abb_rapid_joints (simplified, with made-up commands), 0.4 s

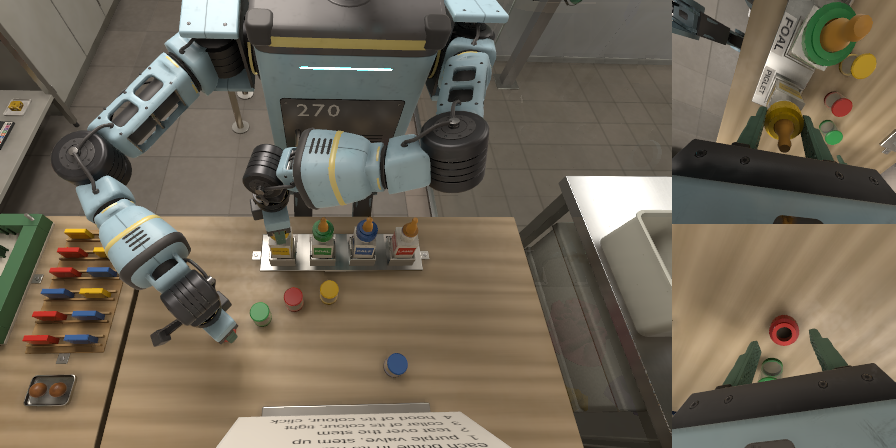R joints 83 44 -89 89 -101 81 -94, 493 -267 61, 0 -1 -100, -65 -76 1, 68. L joints 109 -12 -105 92 100 -73 23, 300 -140 151, 1 0 -100, 98 21 1, 47. Torso joints 513. Base. Camera 678 -50 863, -48 5 -88, 2 100 4
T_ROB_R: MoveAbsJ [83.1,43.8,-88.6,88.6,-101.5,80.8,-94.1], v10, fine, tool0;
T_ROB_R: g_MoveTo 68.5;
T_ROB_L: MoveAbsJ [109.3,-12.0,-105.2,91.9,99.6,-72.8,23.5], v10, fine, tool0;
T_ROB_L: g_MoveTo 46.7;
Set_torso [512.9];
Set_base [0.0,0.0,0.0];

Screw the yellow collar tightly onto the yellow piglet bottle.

T_ROB_R: MoveAbsJ [83.1,43.8,-88.6,88.7,-101.5,80.8,-94.1], v10, fine, tool0;
T_ROB_L: MoveAbsJ [106.6,-11.7,-103.1,91.5,97.4,-75.8,-24.0], v30, fine, tool0;
T_ROB_L: g_MoveTo 37.8;
